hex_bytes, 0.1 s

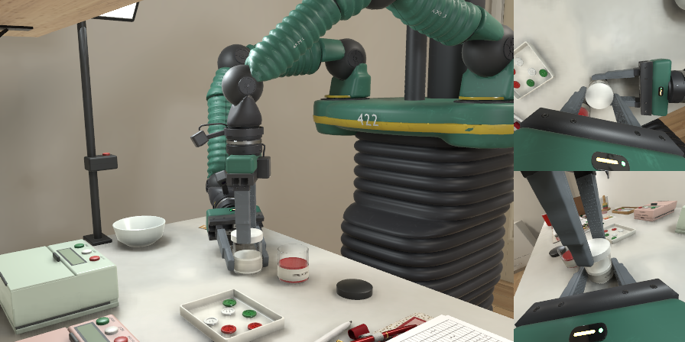R -23 322 876, 23 34 -91, -97 0 -24, 53. L -23 266 876, 1 100 0, 13 0 99, 58. Camera 341, 0 17 98, 100 2 0

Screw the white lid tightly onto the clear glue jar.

8008008008008008009C58037FA8177FF8128008FE
